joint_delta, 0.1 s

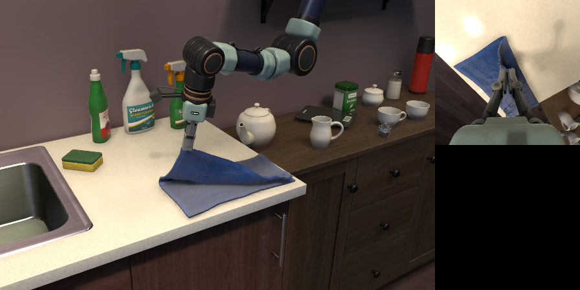R joints -10 20 85 -13 -102 34, 471 28 1030, 8 -22 -97, -47 -87 16, 2. Torso joints 491. Base. Camera 937 933 1496, -47 -78 -42, -86 52 0

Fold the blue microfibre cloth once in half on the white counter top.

R443519478452509473498 B500500500
